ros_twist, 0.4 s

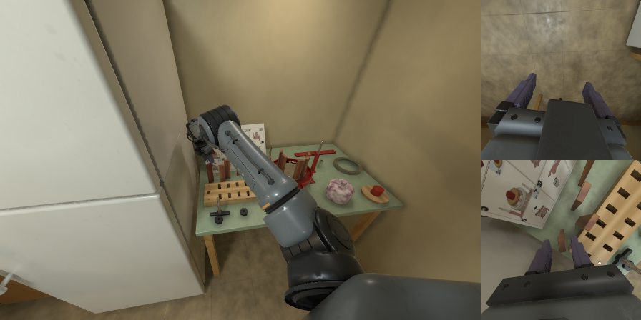R 404 -799 916, -13 -20 -97, -83 56 0, 38. L 350 160 692, 0 0 -100, 0 -100 0, 94. Base. Head -85 37. Camera 167 -87 1465, 6 -80 -60, -100 -8 0

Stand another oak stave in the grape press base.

right_twist: {linear: {x: 0.001, y: 0.000, z: -0.044}, angular: {x: 0.00, y: 0.02, z: -0.04}}
right_gripper: {position: 0.038}
left_twist: {linear: {x: 0.000, y: 0.000, z: 0.000}, angular: {x: 0.00, y: 0.00, z: 0.00}}
left_gripper: {position: 0.094}
cmd_vel: {linear: {x: 0.000, y: 0.000}, angular: {z: 0.000}}
head: {pan: 0.00, tilt: 0.00}
